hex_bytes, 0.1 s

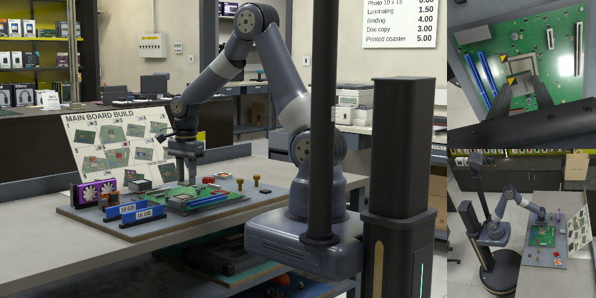R -111 382 1648, 0 100 0, -76 0 65, 36. Base. Camera 469, 0 17 99, 100 0 0

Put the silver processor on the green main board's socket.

80D80586280180081FB6D800800800
